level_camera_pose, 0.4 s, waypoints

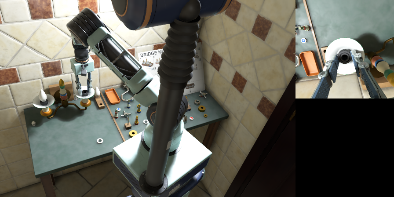R -242 888 1023, 0 100 0, -86 -1 -51, 35. Base. Camera 1049, 6 67 74, 100 -9 0
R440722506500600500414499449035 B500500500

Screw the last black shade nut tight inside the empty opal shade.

R440722506500600500417499444050
